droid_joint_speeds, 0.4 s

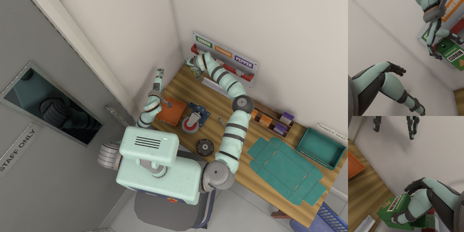R joints 93 32 -83 65 -93 53 143, 604 5 1088, 17 -8 -98, 37 93 -1, 64, tips 13 1 105, 17 78 105, 3 77 105. L joints 22 9 -21 131 2 -96 59, 490 150 1123, 64 9 -76, -76 -11 -65, 81, tips 13 10 103, 18 -89 104, 3 -90 105. Torso joints 336. Base. Camera -110 -254 2406, 30 21 -93, 23 -96 -15

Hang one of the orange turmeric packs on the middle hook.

[0.07, 0.37, -0.11, 0.89, -0.34, -0.14, 0.75, 0.18, 0.000, 0.000, 0.000, 0.000, 0.000, 0.000, 0.000, 0.000, 0.000, 0.00, 0.00, 0.00, -0.01, 0.00, 0.00, 0.00, 0.00, 0.000, 0.000, 0.000, 0.000, 0.000, 0.000, 0.000, 0.000, 0.000, 0.000, 0.000, 0.000, 0.000]
